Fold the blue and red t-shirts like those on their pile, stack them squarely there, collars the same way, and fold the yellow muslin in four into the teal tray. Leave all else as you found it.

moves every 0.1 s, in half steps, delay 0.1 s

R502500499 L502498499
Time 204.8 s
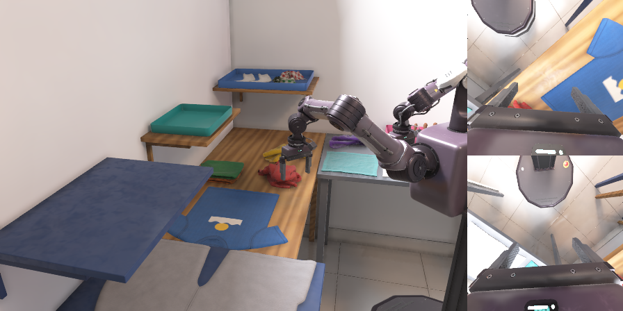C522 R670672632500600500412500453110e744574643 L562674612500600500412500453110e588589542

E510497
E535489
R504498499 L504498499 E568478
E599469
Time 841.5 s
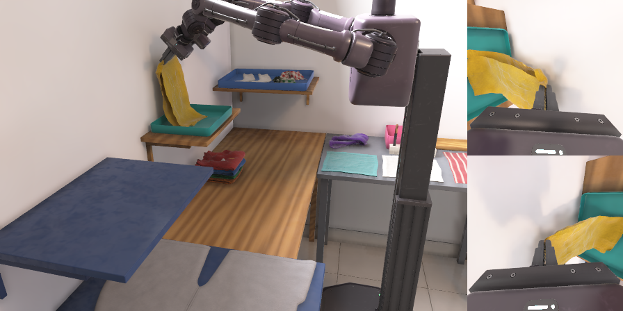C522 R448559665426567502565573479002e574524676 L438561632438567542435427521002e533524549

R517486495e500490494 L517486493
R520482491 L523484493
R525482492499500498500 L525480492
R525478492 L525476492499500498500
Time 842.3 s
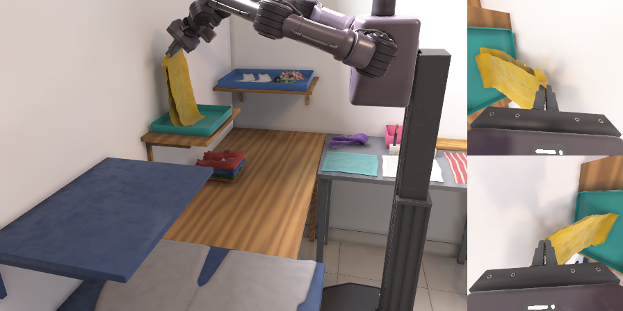C522 R455552662426567502565573479002e578519681 L445554630439567541435427521002e534519542

R529482491499500498500 L529480491
R529480491 L529480491
R529478491 L528480489
R529480491499500498500 L529480491499500498500
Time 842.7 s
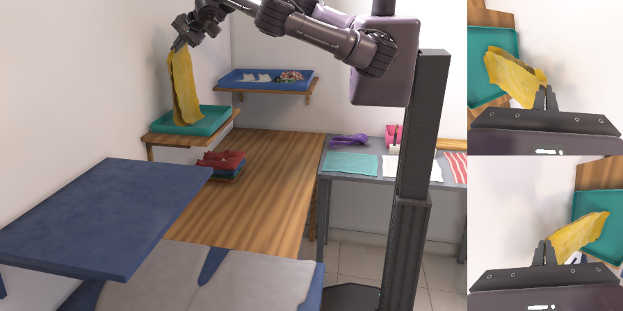C522 R460548660427568501566572479002e581517683 L450550628439568542434428521002e534517538

R529482491 L529480491
R529482491 L529482491
R529482491 L530482490
R530482490499500498500 L530482490e506486492
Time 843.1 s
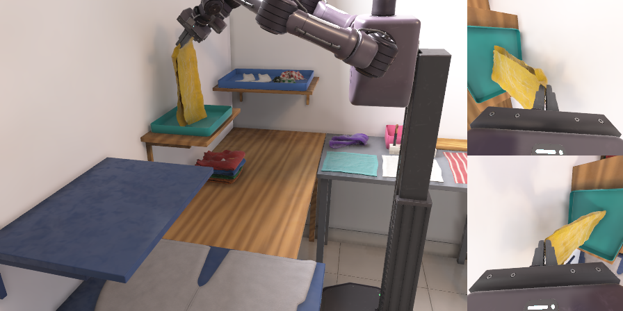C522 R466544659427568501567571478002e583515685 L456546626440568542433428521002e535515535

R530484490 L530484490499500498500
R530486490 L530486488
R530486490 L530488488
R530488490499500498500 L530488490
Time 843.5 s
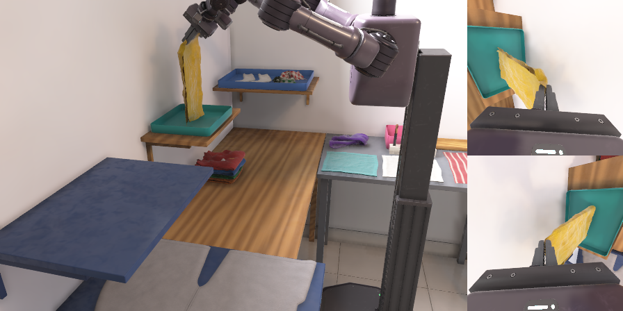C522 R472541657427569501567571478002e586514688 L462542624440569541433429521002e537513531

R532490490 L532490490497500499500
R534490489499500498500 L532490490
R532490490 L532490490499500498500
R532492490499500498500e509490503 L532490490
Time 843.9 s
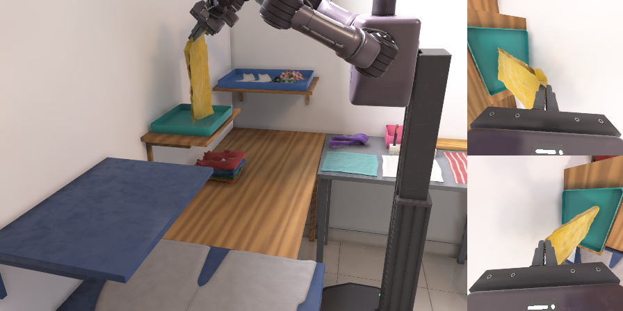C522 R478538655428570501568570478002e589513690 L468540622441569541433429522002e538511528

R534494489 L534494489499500498500
R534496489e512490505 L534496489
R532496490e516486503 L532498490
R532498490e514488504 L532500490
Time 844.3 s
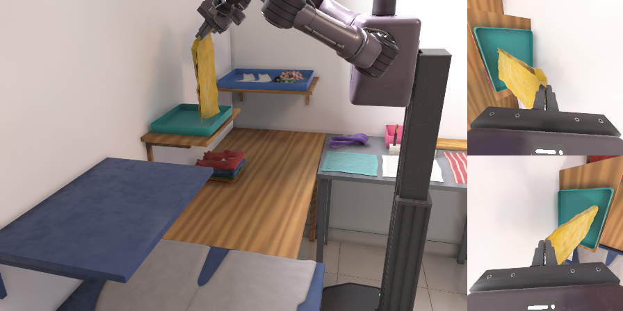C522 R485537653429570501568570478002e592511692 L475539620441570541432430522002e539511525

R530500490e510492505 L530500490e505496488
R527502492e509492503 L524500490e507492489
R521502493e508492499 L519502494e506490494
R513502496e504492499 L516502497e505492496
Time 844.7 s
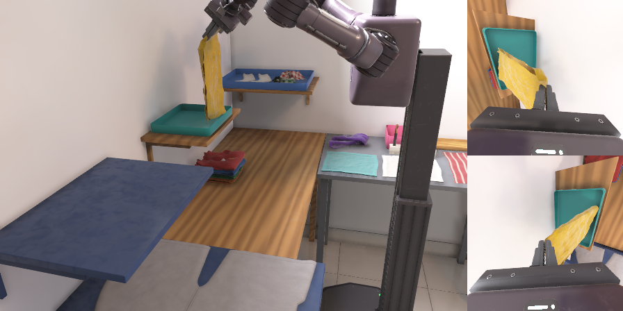C522 R491537651429570501568570478002e596508694 L480539618441570541432430522002e540510521

R508500498 L510500497e502496499
hold
hold
hold
